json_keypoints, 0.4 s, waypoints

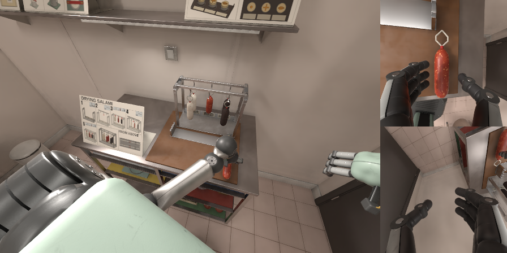R 526 -234 1197, 49 -1 -87, 1 100 -1, 45, tips 0 -32 145, 23 31 146, 0 31 147, -23 31 146. L 548 84 940, 38 -7 -92, 22 -96 17, 58, tips 0 38 145, 23 -37 147, 0 -37 147, -23 -37 147. Base. Camera 122 42 1587, 58 38 -72, 54 -84 0
{"right": {"points": [466.7, -233.2, 1301.6, 525.5, -267.1, 1197.3, 526.0, -201.6, 1196.9], "thumb": [0.0, -32.4, 144.5], "index": [23.0, 31.4, 146.4], "middle": [0.0, 30.7, 146.7], "ring": [-23.0, 31.1, 146.5]}, "left": {"points": [502.7, 92.6, 1050.3, 556.8, 46.8, 946.0, 539.5, 121.5, 933.2], "thumb": [0.0, 38.5, 145.0], "index": [23.0, -36.7, 146.7], "middle": [0.0, -37.0, 146.7], "ring": [-23.0, -36.9, 146.7]}, "base": [0.0, 0.0, 0.000]}

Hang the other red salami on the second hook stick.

{"right": {"points": [466.9, -233.4, 1301.6, 525.5, -267.6, 1197.3, 526.0, -201.8, 1196.8], "thumb": [0.0, -32.4, 144.4], "index": [23.0, 31.0, 146.3], "middle": [0.0, 31.0, 146.4], "ring": [-23.0, 31.3, 146.2]}, "left": {"points": [543.5, 78.0, 1006.6, 579.5, 47.1, 889.6, 557.9, 122.3, 889.2], "thumb": [0.0, 38.9, 145.0], "index": [23.0, -37.0, 146.7], "middle": [0.0, -37.3, 146.7], "ring": [-23.0, -36.5, 146.7]}, "base": [0.0, -0.1, 0.000]}
